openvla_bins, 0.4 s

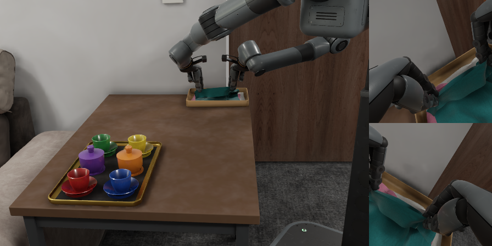R 199 -152 1719, -16 87 47, 3 -47 88, 0, tips 16 40 124, 24 52 125, 6 49 125, -14 43 57. L 65 -150 1732, 25 87 42, -17 47 -86, 0, tips 17 -38 124, 24 -50 125, 6 -48 125, -14 -43 56. Base. Camera 584, -4 -92 -38

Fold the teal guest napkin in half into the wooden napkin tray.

127 142 121 119 129 126 0 128 128 128 128 128 128 128 128 128 128 128 128 127 142 121 120 127 132 0 128 128 128 128 128 128 128 128 128 128 128 128 128 128 128
